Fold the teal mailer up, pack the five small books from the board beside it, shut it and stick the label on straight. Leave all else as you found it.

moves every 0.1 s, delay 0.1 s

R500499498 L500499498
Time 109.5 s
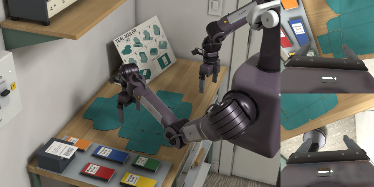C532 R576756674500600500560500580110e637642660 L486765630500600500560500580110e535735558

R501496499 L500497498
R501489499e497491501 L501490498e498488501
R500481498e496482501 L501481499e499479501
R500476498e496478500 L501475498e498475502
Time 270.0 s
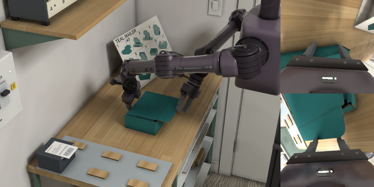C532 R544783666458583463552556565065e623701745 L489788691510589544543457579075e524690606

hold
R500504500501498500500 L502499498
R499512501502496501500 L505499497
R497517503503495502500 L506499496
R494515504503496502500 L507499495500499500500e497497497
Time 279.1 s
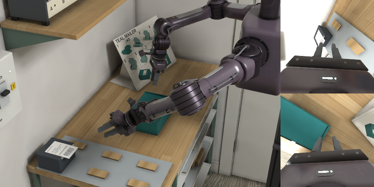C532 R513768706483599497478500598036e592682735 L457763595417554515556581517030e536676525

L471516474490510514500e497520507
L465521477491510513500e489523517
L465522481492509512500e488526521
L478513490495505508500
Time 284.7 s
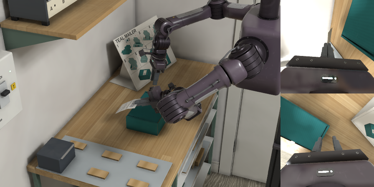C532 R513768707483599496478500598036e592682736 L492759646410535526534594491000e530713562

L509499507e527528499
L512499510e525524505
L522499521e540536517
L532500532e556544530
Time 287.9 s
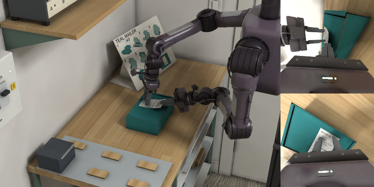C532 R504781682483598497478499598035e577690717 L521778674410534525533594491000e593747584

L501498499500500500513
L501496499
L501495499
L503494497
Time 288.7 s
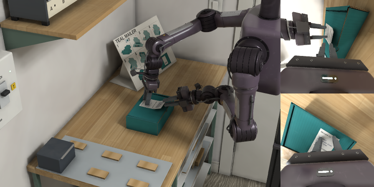C532 R503781682483599497478500598035e577690717 L526773668410536525535593490013e600747577

R507493497 L477490452499499494500
R512485495 L476492451498499493500
R518487493 L478490451498499494500
R522498492 L482490455498499495500
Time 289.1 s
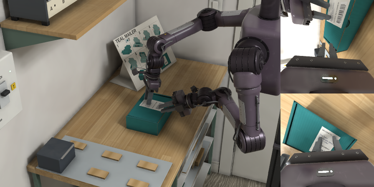C532 R506778680483599496478500598036e579689719 L518769647414545523544589489013e600745560

R515510494 L490493472499500497500
R506516498 L497498490500500499500
R501512500
R502502501
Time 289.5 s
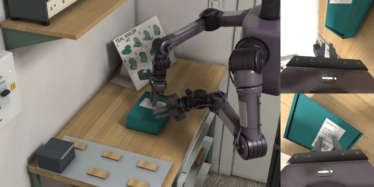C532 R512781678483598497478500598036e581692722 L513766634416550522548587488013e598742549

R508493498
R516484495e505491510
R520486492
R522498491
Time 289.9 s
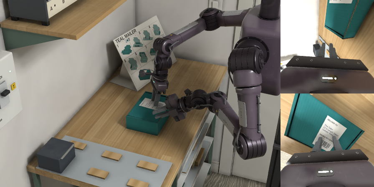C532 R515778677483598497478500598036e582690724 L512766634416550522548587488013e598742549

R515511494
R506517498
R501512500
hold
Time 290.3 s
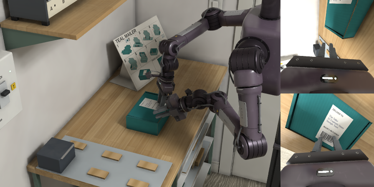C532 R521781675483599497478500598036e584692725 L513766634416550522548587488013e598742549

hold
L500499500
hold
L500500500
L500500500
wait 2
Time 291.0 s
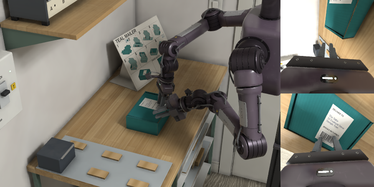C532 R521781675483599497478499598035e584692725 L513766634416550522548587488013e597742550

R506484506499500500525 L502490486500500500540
R511465513 L505480472500500500540
R514459523e516476524 L507476467500500500540
R517466531e520471526 L507478469500500500540
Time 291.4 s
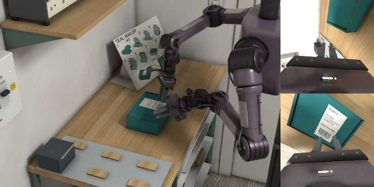C532 R523772679483598496478500598038e587689729 L513761627416550522549587488020e598739544

R517473538e525474526 L505486481500500500533
R516477542 L501495494
R516479544
R515481541e529485518
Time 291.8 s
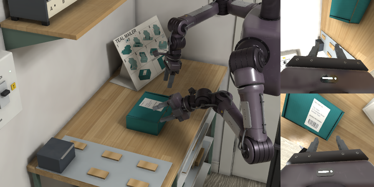C532 R530761696483598496478500598060e598679740 L515756620416550522549587488053e598734535

R510488524e517487510
R504495507
hold
hold
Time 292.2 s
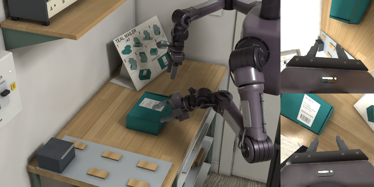C532 R534757705483598496478500598060e606674746 L515756620416550522548587488060e598734535

hold
hold
hold
hold
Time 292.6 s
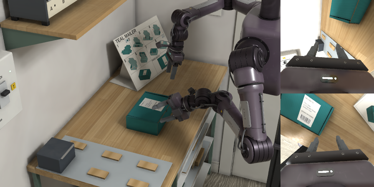C532 R533757704483599496478500598060e606674745 L514756620416550522548587488060e598734535

hold
R501499498 L502500499
hold
L502499499
hold
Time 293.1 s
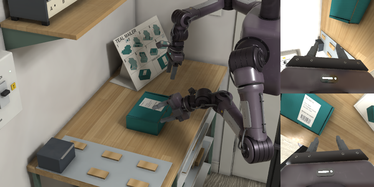C532 R534757704483599496478500598060e606674745 L515756620416550522549587488060e599734535

hold
hold
hold
hold
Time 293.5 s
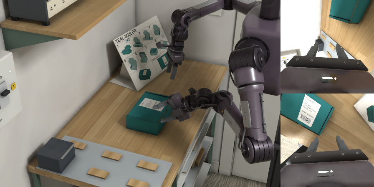C532 R534757704483599496478500598060e606674745 L515756620416550522549587488060e599734535

hold
hold
hold
hold
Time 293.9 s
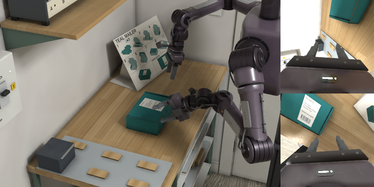C532 R534757704483599496478500598060e606674745 L515756620416550522549587488060e599734535

done
